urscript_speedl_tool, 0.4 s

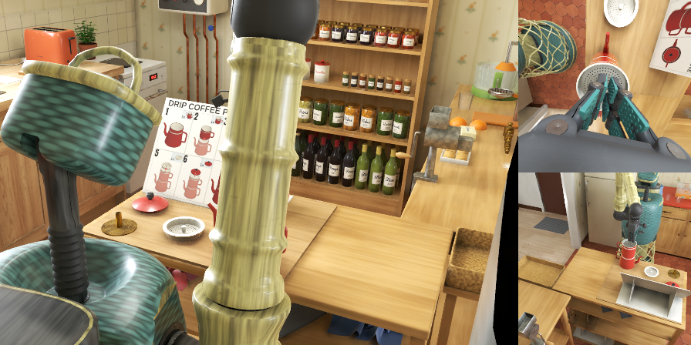R -13 461 1189, 0 100 -1, 56 1 83, 5. Base. Camera 731, 1 39 92, 100 -4 0

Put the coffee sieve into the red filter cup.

speedl(in_tool([0.000, 0.002, 0.113, 0.00, 0.00, 0.00]), a=5)
rq_move(255)
set_base([0.000, 0.000, 0.000])
